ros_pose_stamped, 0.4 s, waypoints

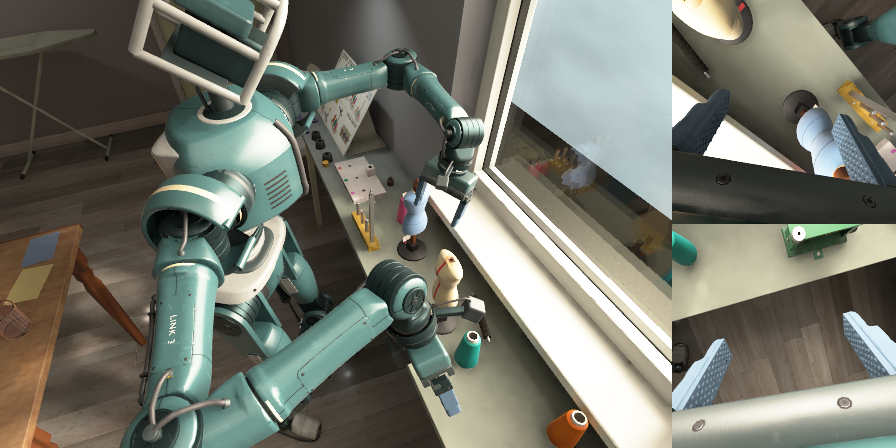R 446 -319 334, 33 -7 -94, 42 -88 22, 100. L 440 107 291, -16 -8 -98, -86 51 10, 92. Base. Camera 391 -597 941, -20 68 -71, 98 20 -8
right_pose: {position: {x: 0.4456, y: -0.3186, z: 0.3337}, orientation: {x: 0.957, y: 0.231, z: 0.156, w: 0.076}}
right_gripper: {position: 0.0997}
left_pose: {position: {x: 0.4403, y: 0.1065, z: 0.2908}, orientation: {x: 0.497, y: -0.863, z: -0.008, w: 0.090}}
left_gripper: {position: 0.0920}
base: {forward: 0.0000, left: 0.0000, turn_left: 0.000}

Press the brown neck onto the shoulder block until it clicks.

right_pose: {position: {x: 0.4455, y: -0.3186, z: 0.3338}, orientation: {x: 0.957, y: 0.231, z: 0.156, w: 0.076}}
left_pose: {position: {x: 0.4144, y: 0.1817, z: 0.2886}, orientation: {x: 0.650, y: -0.758, z: -0.018, w: 0.047}}
left_gripper: {position: 0.0860}
base: {forward: -0.0002, left: 0.0000, turn_left: 0.000}
